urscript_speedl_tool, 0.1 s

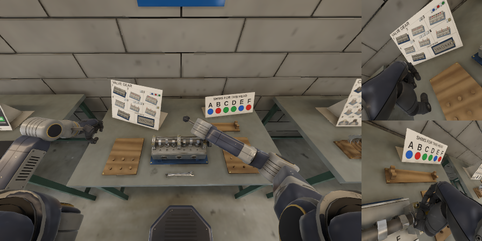R 147 595 390, 0 100 0, 66 0 75, 10, tips 18 29 107, 18 65 108, 7 43 74, -10 40 66, -21 39 60. L -401 499 336, 0 100 0, 1 0 -100, 20, tips 17 -22 106, 17 -72 108, 6 -43 74, -10 -40 66, -22 -39 60. Base. Head 0 49. Camera 742, 0 75 66, 100 0 0

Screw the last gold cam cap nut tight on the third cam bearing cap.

speedl(in_tool([0.092, 0.003, 0.003, 0.00, 0.00, 0.00]), a=5) # right
rq_move(229) # right
set_thumb([0.000, 0.000, 0.000]) # right
set_index([0.000, 0.000, 0.000]) # right
set_middle([0.000, 0.000, 0.000]) # right
set_ring([0.000, 0.000, 0.000]) # right
set_little([0.000, 0.000, 0.000]) # right
speedl(in_tool([0.004, -0.001, -0.001, 0.00, 0.00, 0.00]), a=5) # left
rq_move(200) # left
set_thumb([0.000, 0.000, 0.000]) # left
set_index([0.000, 0.000, 0.000]) # left
set_middle([0.000, 0.000, 0.000]) # left
set_ring([0.000, 0.000, 0.000]) # left
set_little([0.000, 0.000, 0.000]) # left
set_base([0.000, 0.000, 0.00])
set_head([0.00, 0.00])
